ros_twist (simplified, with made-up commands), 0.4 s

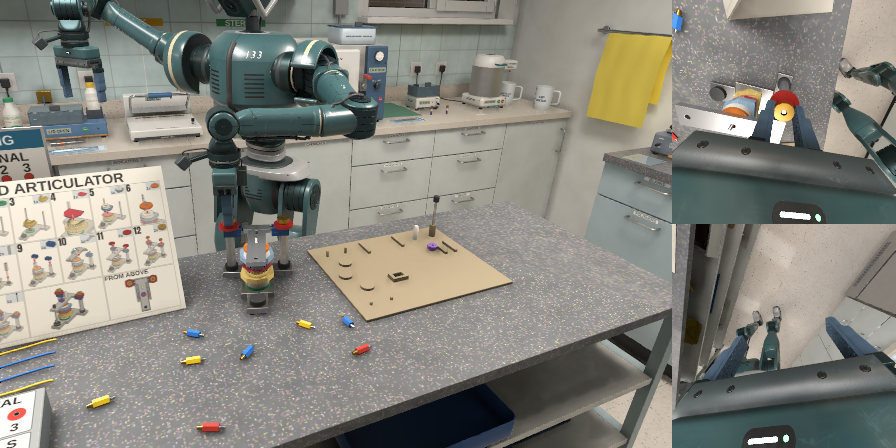R 375 -301 341, 0 0 -100, 0 -100 0, 110. L 496 218 150, 0 0 -100, -84 -54 0, 25. Base. Camera 1299 813 600, -83 -35 -43, -40 92 3

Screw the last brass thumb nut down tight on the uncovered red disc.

right_twist: {linear: {x: 0.000, y: 0.000, z: 0.000}, angular: {x: 0.00, y: 0.00, z: 0.00}}
right_gripper: {position: 0.110}
left_twist: {linear: {x: 0.000, y: -0.001, z: -0.001}, angular: {x: 0.00, y: 0.00, z: -2.10}}
left_gripper: {position: 0.022}
cmd_vel: {linear: {x: 0.000, y: 0.000}, angular: {z: 0.000}}
